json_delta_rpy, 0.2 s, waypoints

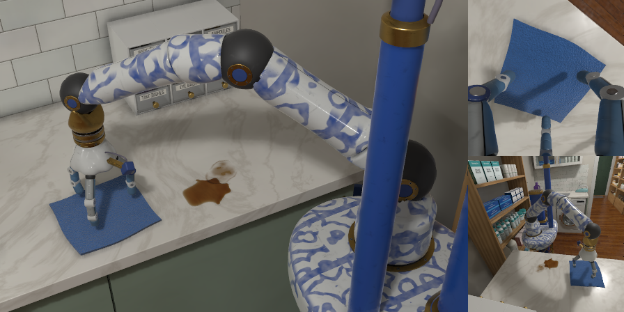R 424 452 947, -1 0 -100, 0 100 0, 109, tips 0 -63 147, 54 32 147, -54 32 147. Camera -604 642 1827, 71 -34 -61, -45 -89 -3

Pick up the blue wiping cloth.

{"arm": {"position": {"x": -0.1, "y": 0.3, "z": -1.3}, "rotation": {"roll": 0.2, "pitch": -0.2, "yaw": 0.0}, "thumb": {"thumb_x": 0.0, "thumb_y": -0.2, "thumb_z": 0.0}, "index": {"index_x": 0.3, "index_y": 0.2, "index_z": 0.0}, "middle": {"middle_x": -0.3, "middle_y": 0.2, "middle_z": 0.0}}}
